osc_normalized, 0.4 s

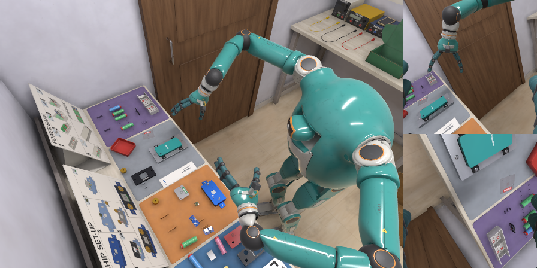R 569 -259 134, 51 -1 -86, 86 5 51, 126, tips 0 -75 146, 12 74 147, -12 74 147. L 455 143 268, -12 -99 -7, -91 14 -40, 126, tips 0 75 145, 12 -74 147, -12 -74 147. Base. Camera 664 566 1008, -12 -62 -78, -98 19 0

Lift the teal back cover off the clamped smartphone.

[0.000, 0.000, 0.000, 0.000, 0.000, 0.000, -1.00, 0.000, 0.000, 0.000, 0.000, 0.000, 0.000, 0.000, 0.000, 0.000, -0.068, -0.068, -0.069, 0.062, -0.093, -0.085, -1.00, 0.000, 0.000, 0.000, 0.000, 0.000, 0.000, 0.000, 0.000, 0.000, 0.000, 0.000, 0.000]
